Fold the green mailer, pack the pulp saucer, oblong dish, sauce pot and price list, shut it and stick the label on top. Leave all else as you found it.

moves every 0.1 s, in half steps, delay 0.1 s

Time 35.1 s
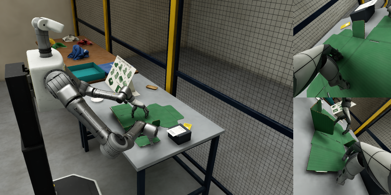C529 R513763578513597518503481598019t516526623i518574623m507547581r489544572e464689475 L490763653501600493400501494085t510500634i525399636m506399633r489397631e378713671

R503526494t500500499
R498520508t500499500
R493508513 L488532500
R491504516t500499501
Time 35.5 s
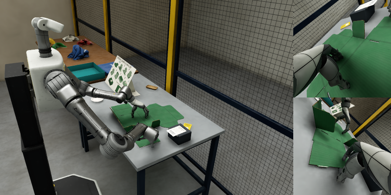C529 R514766578513597520503479598018t516527621i518574623m507547581r489544572e463690476 L490763653501600493400501494085t510500634i525399636m506399633r489397631e378713671

R491504516501500502500
R493498513503500501500t500500501
R493488508507500501500
R493478508509500500500t501504500
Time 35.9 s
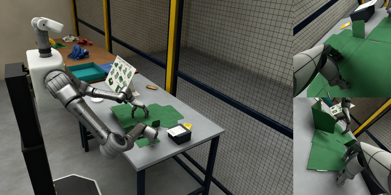C529 R513765579513597521503479598022t515523623i518574623m507547581r489544572e463690476 L490763653501600493400500494085t510500634i525399636m506399633r489397631e378713671

R493470508512500500500
R489464513512500500500t501507499
R487460518512500500500t501504499i500499501
R484462525510500501500t501505499i500498500m500500499r500500499
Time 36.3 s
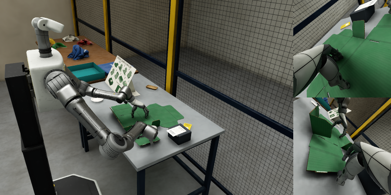C529 R512759581514595528503472596024t515520623i518574623m507547581r489544572e463688473 L490763653501600493400500494085t510501634i525399636m506399633r489397631e378713671

R483470528t501512497i501493498m500500497r500500497
R479476532t502520495i502487494m500500496r500500497
R476482536t502522495i502487495m500500496r500500497
R477492540497498502500t502523495i502489495m500500497r500500497
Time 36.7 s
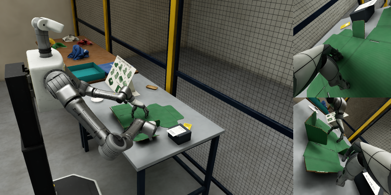C529 R510752585514594530503469595017t515522621i519564620m507547577r489544569e462689473 L490763653501600493400500494085t510501634i525399636m506399633r489397631e378713671

R479504544491494505500t501517498i501496499m500500497r500500497
R487506539482490505500t500511499i501495500m500500497r500500497
R491504533476484506500t500507500i500497501m500500497r500501497
R494506531472482507500t500511498i500494499m500500497r500501497
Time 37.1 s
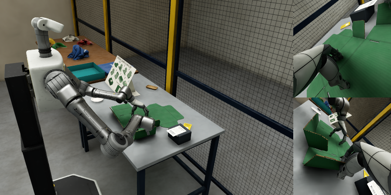C529 R506752592509597522498478598000t518538620i521556618m507547573r489544565e468689482 L490763653501600493400501494085t510500634i525399636m506399633r489397631e378713671

R497504531467482507500t500511496m500500497r500501497
R498502529466482505500t501516495i502491497m500501498r500501498
R500500525470482503500t501517494i502490496m500501498r500501498
R502500520477486504500t501518493i501490495r500501499
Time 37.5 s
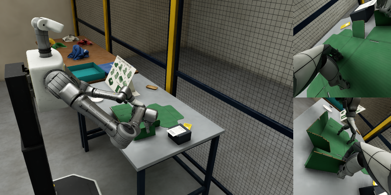C529 R505754596503600500485500599000t518538621i522555619m507548569r489545562e477684495 L490763653501600493400500494085t510500634i525399636m506399633r489397631e378713671

R503498514483492502500t502520492i501488493r500501499
R503498510489496501500t502521492
Rt502521492i501488493
R502498508t502521491
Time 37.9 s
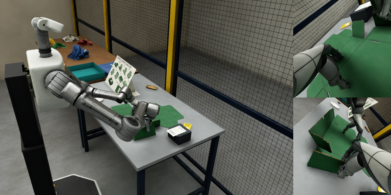C529 R505754597502599489479511597000t518538622i520554620m507548568r489546561e480682500 L490763653501600493400500493085t510500634i525399636m506398633r489397631e378713671

Rt502521491
Rt502521491
R501496506t502521491
R500482509500500500500t502521491
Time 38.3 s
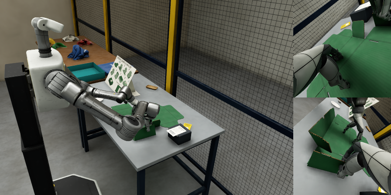C529 R505754597502599489479511597000t518538622i521554620m507548568r489546561e480682500 L490763653501600493400500493085t510500634i525399636m505398633r489397631e378713671

R500464512497500499500t502521491
R494450522495500498500t502521490
R487444535495500498500t502521490
R478444551t502521490e520476537
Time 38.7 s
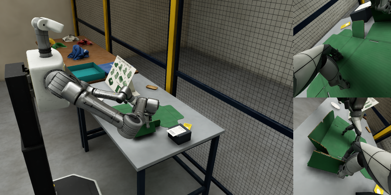C529 R503745600503599485478515596000t518538622i521554620m507548568r489546561e482678503 L490763653501600493400500493085t510500634i525399636m505398633r489397631e378713671

R471446567t502521490
R466460578500500500500t502521491
R461476586t502521491
R463492582t503521491i503486490
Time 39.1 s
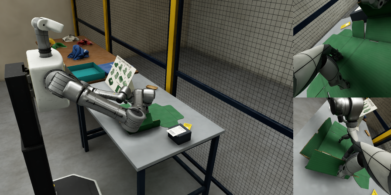C529 R496737614504599484478516596000t518538622i520556622m507548568r489546561e485676514 L490763653501600493400500493085t510499634i525399636m506398633r489397631e378713671

R466506571t502521491
R475516557t502521492i503484489
R480518546t502518494i503486491
R489514529t501508498i501494497
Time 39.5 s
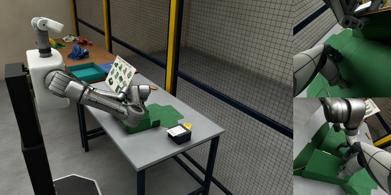C529 R490739627504599484477517596000t518537621i520557623m507548568r489546561e484678525 L490763653501600493400500493085t510499634i525399636m506398633r489397631e378713671

Rt500501500i500499499
Rt500500499i500500499
Rt500500499
Rt500500499i500500499
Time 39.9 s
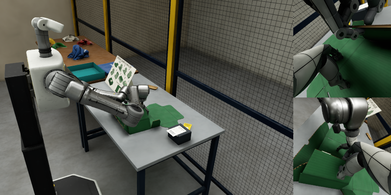C529 R489740628504599484478516596003t517535621i520559623m507548568r489546561e483679526 L490763653501600493400500493085t510500634i525399636m506398633r489397631e378713671

Rt500499500i500501499
Rt499496501i499507499m500499502r500499502
Rt499491501i498514499m500499506r500499505
Rt498488500i497518499m500500506r500497507
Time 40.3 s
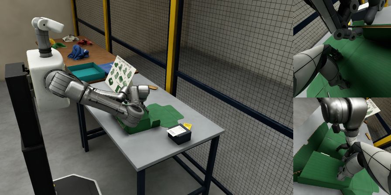C529 R490740628504599485478515596011t516529622i519566622m507547571r489545563e483679526 L490763653501600493400500493085t510500634i525399636m506398633r489397631e378713671

Rt498489500i498510501m500500507r500498507
Rt499493500i500502501m500500506r500499505
Ri500498501r500500503
Rm500500503
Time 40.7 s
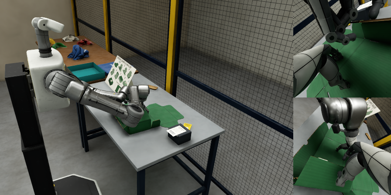C529 R490739628504599485478515596027t514518622i517576623m507547579r489543570e483679526 L490763653501600493400500493085t510500634i525399636m506398633r489397631e378713671

Rt500502500r500500501
hold
Rt501504500
Rt501504500
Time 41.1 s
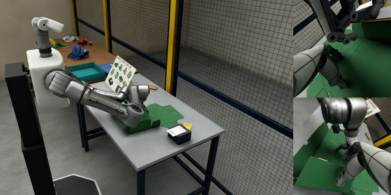C529 R490739628504599485478515596026t515519622i517575623m507547580r489543571e483679526 L490763653501600493400500493085t510500634i525399636m506398633r489397631e378713671

Rt501505500
hold
hold
Rt500503500
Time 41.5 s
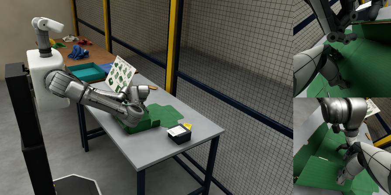C529 R490739628504599485478515596022t515523622i517575623m507547580r489543571e483679526 L490763653501600493400500493085t510500634i525399636m506398633r489397631e378713671

hold
hold
R500500500
R510490481
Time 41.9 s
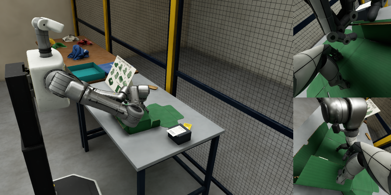C529 R490739628504599485478515596021t515524622i517575623m507547580r489543571e483679526 L490763653501600493400500493085t510500634i525399636m506398633r489397631e378713671

R523478455
R535476431503500501500
R545480416505500502500t500500501
R547496408512500505500t500499500
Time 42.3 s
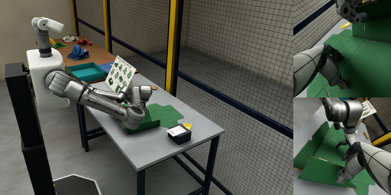C529 R496735615504599487478513597020t515525622i517575623m507547580r489543571e485676513 L490763653501600493400500493085t510500634i525399636m506398633r489397631e378713671

R546506410520500507500 Li500499500m501500502
R530476438517500506500 L484510500t500501500i500498500m501499502r500499500
R513430474t500501500 L479482500t499503500i500496500m501497502r500497500
R502432499 L482462501t499506500i500495500m501497502r500495500
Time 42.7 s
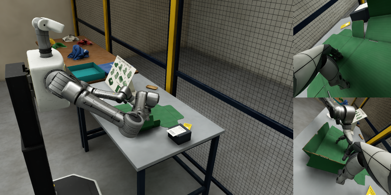C529 R503729602500600498478502598021t515524622i517575623m507547580r489543571e484672497 L488762653500600493400500493088t510500634i525397636m506396635r489396631e376713672

R495466503t500502500 L492454502
L496470500
L499486498
hold
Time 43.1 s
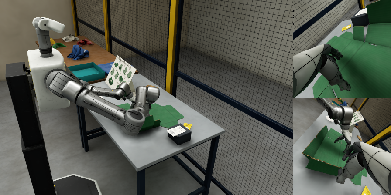C529 R503725603500600498478502598019t516526622i517575623m507547580r489543571e484670496 L488756653500600492400500494096t509505634i525393636m507393636r489393631e376712674

hold
hold
hold
L496500500
R496498500 L497500502
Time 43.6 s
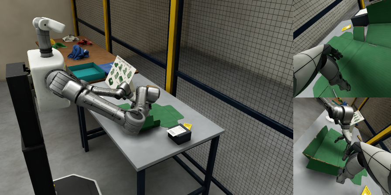C529 R503725603500600498478502597019t516526622i517575623m507547580r489543571e484670496 L488756653500600492400500494096t509505634i525393636m507393636r489393631e376712674

L497500502
hold
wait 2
Rt500499502i500503503m499500502
Rt498491508i501513510m499502518
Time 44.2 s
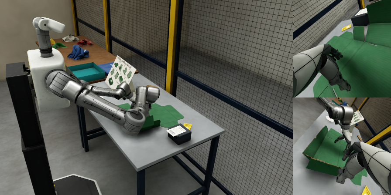C529 R502725603500600498478502597020t516526623i517576624m507547581r489543571e484670496 L487756653500600492400500494096t509505634i525393636m507393636r489393631e375712674

Rt495477512i502527512m498522542
Rt494470508i507530507m500546547
Rt496474502i506520501m501560533
Ri506508499m502538512
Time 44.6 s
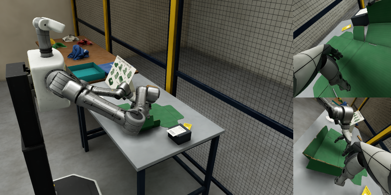C529 R502725603500600498478502597088t510496634i523610636m506590633r489543571e484670496 L487756653500600492400500494096t509505634i525393636m507393636r489393631e375712674

Ri503503500m501521502
Rm500508500
Rm500506500
Li500499500
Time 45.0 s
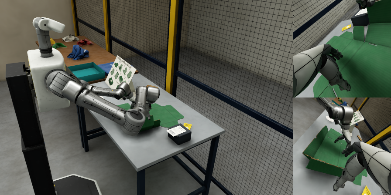C529 R502725603500600498478502597104t509490633i526611635m507612635r489543571e484670496 L487756653500600492400500494096t509505634i525393636m507393636r489393631e375712674

Lt500501500i498498500m499512498r500505500
Lt500503500i495497499m498536488r499527496
Lt500504500i493497499m499553465r499554476
Lt500503499i494497499m501543452r500555450
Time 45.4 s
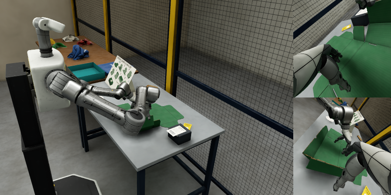C529 R502725603500600498478502597104t509490633i526611635m507613635r489543571e484670496 L487756653500600492400500494081t509508634i520390635m505432621r487425625e375712674

Lm502521460r502532448
hold
Lt500501500
Lr500500496
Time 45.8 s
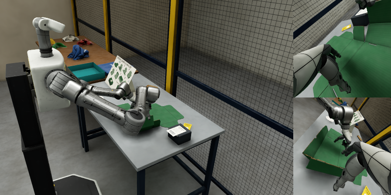C529 R502725603500600498478502597104t509490633i526611635m507613635r489543571e484670496 L487756653500600492400500494073t509510633i517388634m507453581r489457573e375712674

R494500506502506499500t501504501i500499500m500497500 L495488503t501494501i500503501
R482502521502520499500t501508501i500495500m500494500 L485460510t501490501i499506501
R472502536502532499500t502510501i500493500m500491500 L474438519t502488501i500509501
R467502543502538499500t501506500i500495499m500490500 L465436519t502489500i500510500
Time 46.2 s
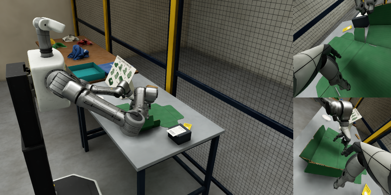C529 R500725607500600498491502600091t510498634i525604637m507607635r489543571e483674498 L485749655500600492400500494060t510500634i516395636m507453581r489457571e373711677

R466504542502538499500i500496498m500495500 L457448517500498500500t502490498i500509500
R468506541502538499500t500503500i500501499m500496500 L442466511502494499500t502491494i500510497
R469506542503538498500i500499500 L431480508503490498500t502491491i499510494
R467504543503538496500t500503500m500497500 L422490504505490497500t503491490i500510491
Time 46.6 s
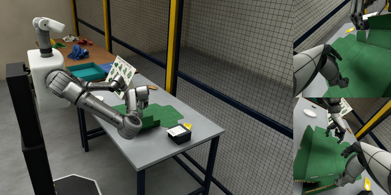C529 R494727616500600500519500598082t511502634i525601636m507600635r489543571e479684504 L474741658502600493401502490040t513487629i516409633m507453581r489457571e364711681

R466504542501538497500t500498500i500501500m500499500 L418498504505490497500t502490494i500509491
R469504542502538499500t500499500i500501500 L417500503503488498500t502491497i501509494e427512500
R470506542503538498500t500506500i500497500m500497500r500500499 L417500503503488498500t501493499i501509497
R471510539503538496500t500514500i500493500m500493499r500500497e469540556 L419500502505490497500i500503500
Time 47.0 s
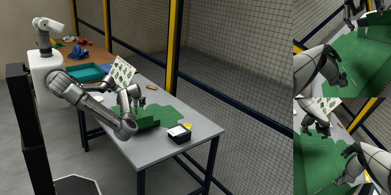C529 R488728625500600501545499589080t511503634i525600636m507598635r489543571e473695515 L457741659505600497402505482022t515476622i517422624m507453581r489457571e347714680

R473520533501534497500t500498500i500501500m500501500r500500501 L419502502506490499500i500504500
R478540526502526499500t499495499i500501499m500503500 L419502502506490499500t499505503i501504499m500500499
R485562518502516499500t499493499m500505500r500500502 L423502501503490498500t499507500i500501500
R491582509 L435508502503490498500t500502499i500500501
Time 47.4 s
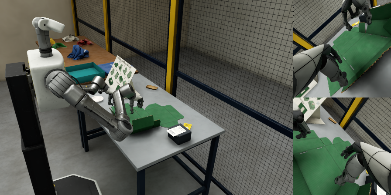C529 R484736631501600502562498579079t511504634i525598635m507599635r489543572e466702523 L440741660508600501404508475023t515478624i518426623m507453580r489457571e330715677

R496596500i500501500m500501500 L454520503i500499500
R499600498e470528496 L476534506503498501500t501494500
R499594498 L491542509t500493499i501507498m500500499r500500499
R501576497 L499546510t500499500i500500501m499500500r500500501
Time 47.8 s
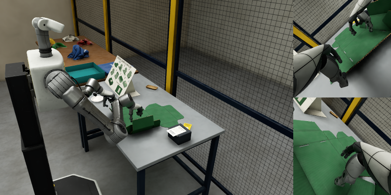C529 R483756632501600502562498578080t511503634i525599635m507600635r489543572e459709523 L434748662508600503404508472019t516474622i518426623m507453580r489457571e321715674

R498560497 L499546510t500499500i499499501m500500501r500500501
R498544497 L498546508m500500501
R498532497 L501536511i500499500
L511510519500502500500e509492520
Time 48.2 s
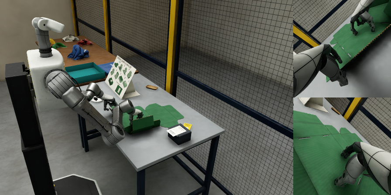C529 R483763632501600501562498579081t511502633i525599635m507600635r489543572e457710524 L434757665508600503404508472018t516474622i517425624m507453580r489457572e319716672

R498530492 L522486524498508501500
Rt500501501 L531474519496518505500
Rm500499501 L531474510496520505500
Rt500502501 L518482504
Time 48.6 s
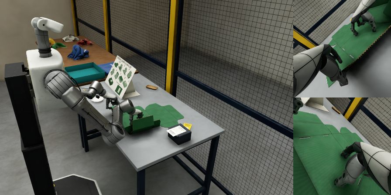C529 R483763632501600501562499579082t511501633i525599635m506599634r489543572e457710524 L439754668506600500402506482019t516474622i518425624m507453580r489457572e326710682

Rm501500502 L506490499498504501500
Rt501504501
hold
L510494497500504500500
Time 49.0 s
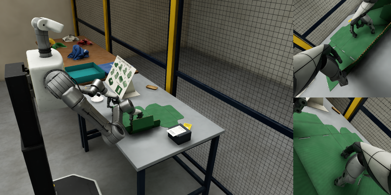C529 R483763632501600501562499579081t511502634i525599635m507599635r489543572e457710524 L440753668505600499401505484019t516474622i518425624m507453580r489457572e326710684

L526484493497514504500
L541476484497524506500t500499500
Rt501504500 L547476474495528507500
L544480464495528507500
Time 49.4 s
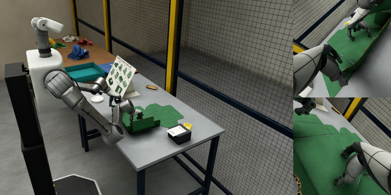C529 R483763632501600501562499579082t511501634i525599635m507599635r489543572e457710524 L447749665502600497400502498020t515475623i518425624m507453580r489457572e336706690

Rt501505501 L539486455496528509500t501497500
L532492450498528508500t501497499
L524498448497524506500
Rt501506501 L516502450497520506500t501496499
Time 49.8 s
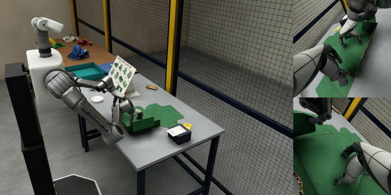C529 R483763632501600501562499579082t511501634i525599635m507599635r489543572e457710524 L453748656495600495402496518020t515475622i518425624m507453580r489457572e349703694

Rm500501502 L510506456497512504500
R496530493t501507501 L505510456t501496499
L502516458t501491498i499500500m500500499r500500499
Rt502510501m500504501 L497512479t502485498i500504499m500500497r500500497
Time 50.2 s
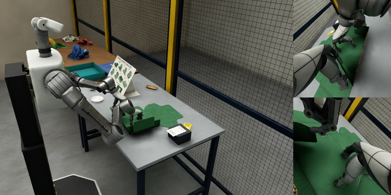C529 R483763632502600501561498579083t510498634i525599635m507596635r489543572e457710523 L454748649493600496403495525030t513487623i519430622m507453580r489457572e353704692

Rt502512501m500506501 L486494528t503476496i501508497m500500496
Rm499507501 L482482574499498498500t503473495i501510497r500500497
Rt502513501 L484488603503506494500t501484497m500500497r500500497
Rt502514501m499507501 L489500609505514488500t499507502i498488504m500500502r500500503
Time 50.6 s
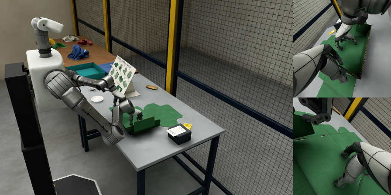C529 R483763632501600501561498579083t510499633i525599635m508596635r489543572e457710523 L451746660495600496404496528000t518462619i520439619m507453576r489457568e347697699

Rt502515501m499508502 L493512611506520485500i497486505
L497518609505524484500
Rt502516501m498509502 L499522610506524483500m500500503
L498524611507524484500
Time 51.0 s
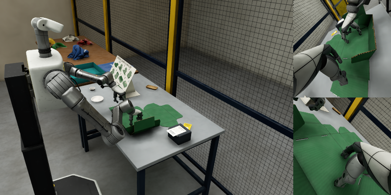C529 R483763632502600501561498579083t510499633i525599635m507597635r489543572e457710523 L450749684506600500410506543018t516473622i517425624m507453579r489457572e341684708

Rt503517501 L498524611507524484500
Rm498510501 L500532598506522485500
Rt503518501 L499558564503514489500
Rt503519501m498511501 L501566534502508495500
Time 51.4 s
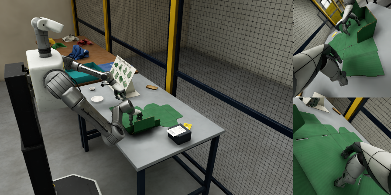C529 R483763632502600501561498580083t510500633i525599635m507598635r489543572e457710523 L450757704517599502418513556018t516473622i517425624m507453580r489457572e343677712

L499542510
Rt503520501 L501512502
Rt503521501m499510502
hold
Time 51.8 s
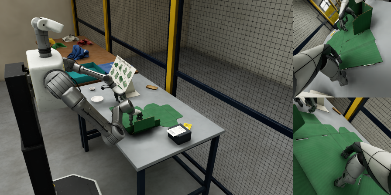C529 R483763632501600501561498579083t510500633i525599635m506599635r489543572e457710523 L450763705518598502419513558018t516473622i517425624m507453580r489457572e344680711

Rt503521501
Rt503522500
L504500500
Rt504523500 L505502502
L504502500
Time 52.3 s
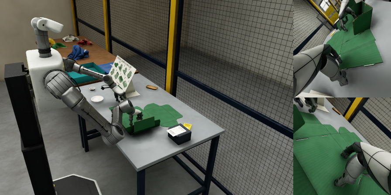C529 R483763631502600501561498579082t510501633i525599635m506600636r489543572e457710523 L451762705518598502419513558018t516473622i517425624m507453580r489457572e345680711

hold
Rt504523500m500509501
hold
L490500494501496502500
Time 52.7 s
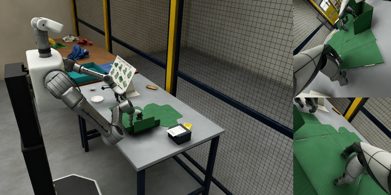C529 R483763631502600501561498579082t511501634i525599635m507600636r489543572e457710523 L451763705518598502419513558018t516473622i517425624m507453580r489457572e345680710

Rt504524501m500508501 L476502481501490502500
Rt504523500 L476510477500490500500
L490524483
Rm500505500 L506526485
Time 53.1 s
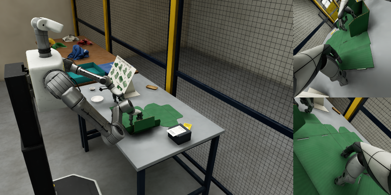C529 R483763631501600501561499579081t511504634i525599635m507603636r489543572e457710523 L447765702517598503416513553018t516473622i517425624m507453580r489457572e340681710

Rm500504500 L513514482
Rt503521500m500503500 L511494483499500498500
Rt503520500m500502501 L506480490496500493500
R501530497503502498500 L497478504495500491500t500499501
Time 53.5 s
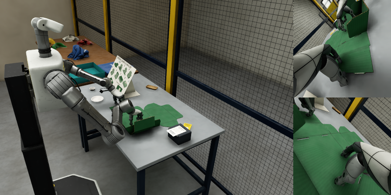C529 R483763632501600500561499579081t511504634i525599635m507602635r489543572e457710524 L449764699519598502417515553021t515476622i517425624m507453580r489457572e340682709

Rm500501501 L487486518495500491500
Rm500501501 L488504520496500493500t500498500
Rm500500501 L495522512t500499500
Rt503520500m500500502 L503524498
